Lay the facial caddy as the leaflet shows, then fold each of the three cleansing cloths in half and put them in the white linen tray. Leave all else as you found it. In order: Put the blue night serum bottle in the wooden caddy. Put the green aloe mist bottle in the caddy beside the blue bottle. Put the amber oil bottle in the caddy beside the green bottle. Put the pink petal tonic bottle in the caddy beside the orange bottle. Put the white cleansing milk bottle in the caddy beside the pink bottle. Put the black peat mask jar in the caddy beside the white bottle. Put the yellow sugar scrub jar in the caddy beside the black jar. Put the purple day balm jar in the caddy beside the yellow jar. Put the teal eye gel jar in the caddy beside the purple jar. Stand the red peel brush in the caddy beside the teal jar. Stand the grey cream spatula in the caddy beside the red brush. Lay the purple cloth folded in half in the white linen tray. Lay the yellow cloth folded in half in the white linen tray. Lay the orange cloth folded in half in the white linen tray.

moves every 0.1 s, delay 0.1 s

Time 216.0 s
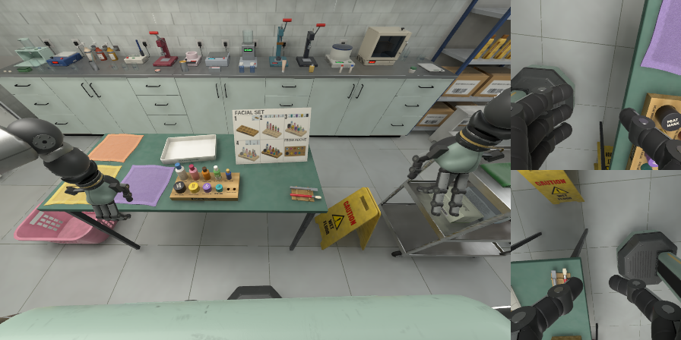C550 R618600320495600502496502400026t500477645i523601631m500521647r477601631e633509246 L385635322501600500498500600048t500534645i523468646m500468647r477468647e356548257

R512513497503508508500e511519488
R511516498503509509500e512522488
R509520499503509510500
R507525500503509511500
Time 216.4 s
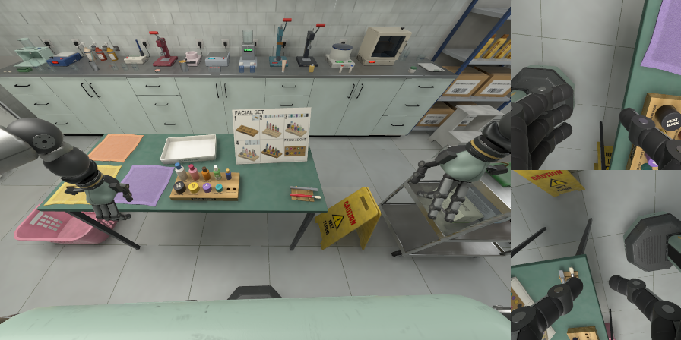C550 R621605320485599507484505401026t500477645i523601631m500521647r477601631e637516242 L385635322501600500498500600048t500534645i523468646m500468647r477468647e356548257

R502528501503509512500e512534492
R497530503503508512500e511538495
R492533506502507512500e509539500
R486535509501506513500e507540505
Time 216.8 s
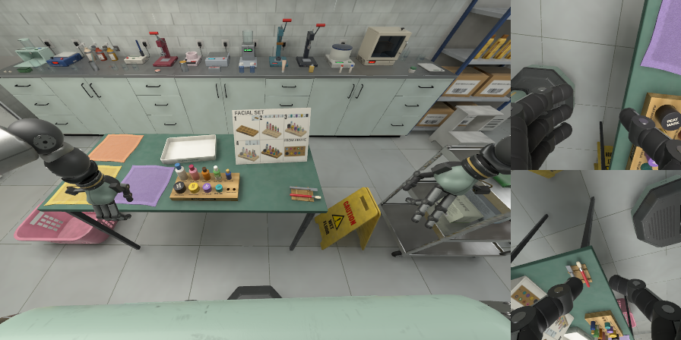C550 R622618321468594514470505405026t500477645i523601631m500521647r477601631e642531238 L385636322500600500498500600048t500534645i523468646m500468647r477468647e356549257

R479536512501504513500e505543510
R473536515501503512500e503543515
R468535518501501511500
R464533520501500510500
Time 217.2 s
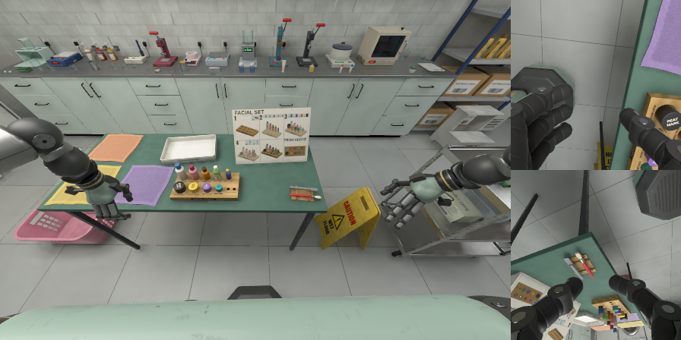C550 R614633327452586518463499407026t500477645i523601631m500521647r477601631e644549241 L385635322500600500498500600048t500534645i523468646m500468647r477468647e356548257

R461530520500498508500e494531528
R459526522500497507500e492525534
R458521524501495505500e489521535
R458520521500494503500e487517536
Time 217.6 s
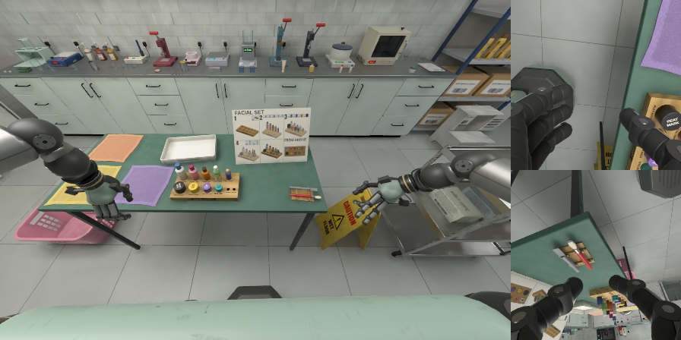C550 R597647336441579517466495406026t500477645i523601631m500521647r477601631e642562253 L385635322500600500498500600048t500534645i523468646m500468647r477468647e356548257

R462516520500494501500e486510537
R466512520501494500500e485506535
R471509518501495499500e485504531
R474507516501495498500e485500530
